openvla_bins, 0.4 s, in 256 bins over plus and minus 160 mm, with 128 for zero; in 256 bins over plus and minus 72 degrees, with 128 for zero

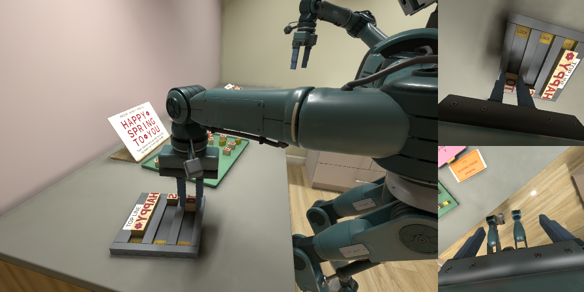R 333 -334 859, -3 90 43, 64 -31 70, 110. L -60 117 445, -4 90 43, -100 -5 1, 23. Base. Camera 338, 3 -90 -43

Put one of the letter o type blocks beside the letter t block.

128 128 128 128 128 128 255 128 131 132 128 128 127 76 128 128 128
